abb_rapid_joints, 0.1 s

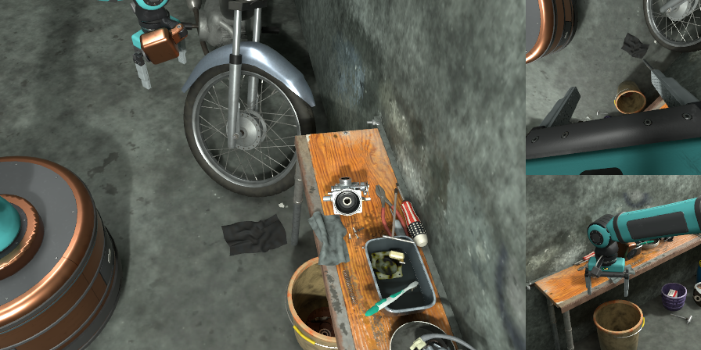R joints -64 -2 114 0 67 64, 305 498 283, 0 0 -100, 0 100 0, 110. Camera 1085 -93 1047, -40 49 -78, 78 62 -1
MoveAbsJ [-63.8,-1.6,114.3,0.0,67.2,63.8], vmax, fine, tool0;
g_MoveTo 110.0;

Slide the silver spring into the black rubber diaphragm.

MoveAbsJ [-63.8,-1.5,114.3,0.0,67.3,63.8], vmax, fine, tool0;
